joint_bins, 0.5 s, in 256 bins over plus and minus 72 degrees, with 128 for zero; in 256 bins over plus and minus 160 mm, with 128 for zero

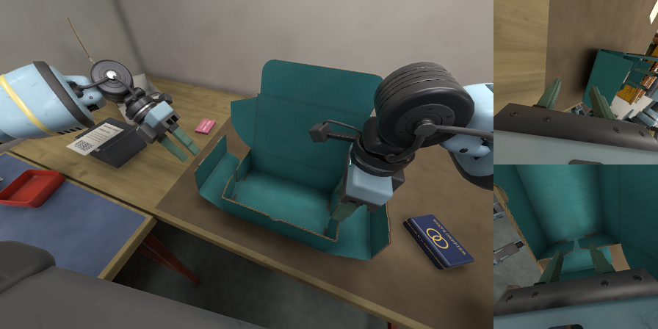R joints 132 36 -89 118 -81 92 4, 434 -123 82, 1 -1 -100, 98 -19 1, 50. L joints 116 61 -82 98 -54 75 -159, 504 235 69, -12 -66 -74, -14 -72 68, 55. Torso joints 316. Base. Head 13 48. Camera 218 18 394, 65 15 -75, 22 -98 0

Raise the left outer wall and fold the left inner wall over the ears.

128 128 128 128 128 128 128 116 130 123 129 136 124 123 142 127 127 128 128 128 128 128
